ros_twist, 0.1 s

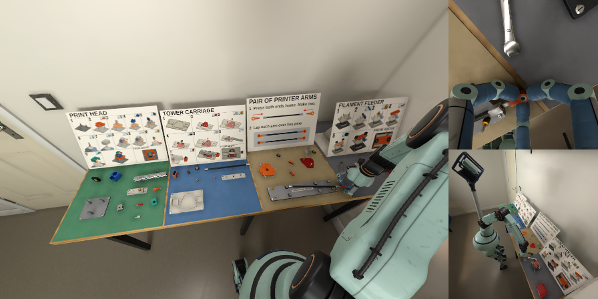R 294 -439 7, 0 0 -100, -93 -38 0, 12, tips 0 -14 132, 12 7 133, -12 6 132. Base. Head -8 50. Camera 47 199 696, 64 -9 -77, -14 -99 0

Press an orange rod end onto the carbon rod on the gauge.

twist: {linear: {x: 0.001, y: 0.011, z: 0.000}, angular: {x: 0.00, y: 0.00, z: 0.00}}
gripper: {position: 0.000}
thumb: {thumb_x: 0.000, thumb_y: 0.000, thumb_z: 0.000}
index: {index_x: 0.000, index_y: 0.000, index_z: 0.000}
middle: {middle_x: 0.000, middle_y: 0.000, middle_z: 0.000}
cmd_vel: {linear: {x: 0.000, y: 0.000}, angular: {z: 0.00}}
head: {pan: 0.00, tilt: 0.00}
